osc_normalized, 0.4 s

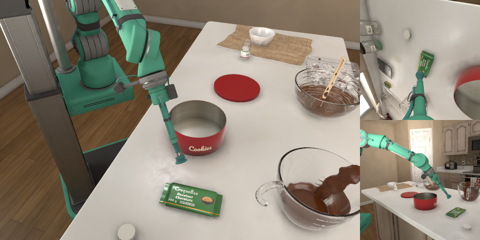R 126 -700 117, 5 -59 -81, 25 79 -56, 40. Camera -87 -1115 663, 34 68 -65, 90 -45 0

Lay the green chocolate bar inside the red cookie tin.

[0.034, -0.215, -0.226, 0.322, 0.021, 0.004, -1.00]
